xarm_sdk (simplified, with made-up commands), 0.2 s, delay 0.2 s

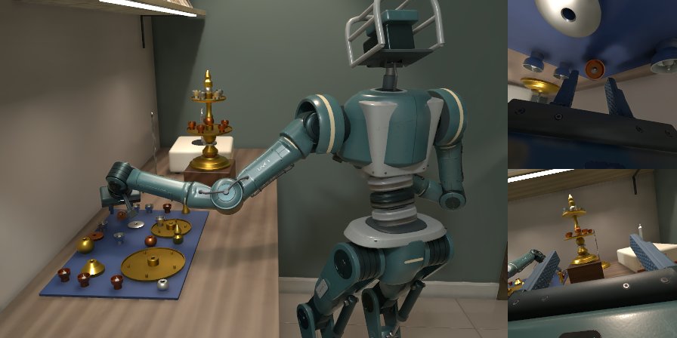R 305 74 212, 46 80 38, 87 -50 1, 110. L 292 762 43, 67 3 -74, -6 100 0, 42. Base. Camera -1004 775 577, 90 -32 -31, -33 -94 0
right.set_servo_cartesian([304.8, 74.3, 211.8, 0.9, -67.8, -120.6])
right.set_gripper_position(850)
left.set_servo_cartesian([291.6, 762.4, 43.4, -179.8, 42.0, -176.6])
left.set_gripper_position(327)
base.move(0.0, 0.0, 0.0)

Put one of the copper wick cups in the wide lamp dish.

left.set_servo_cartesian([291.6, 762.6, 25.3, -179.8, 42.0, -176.7])
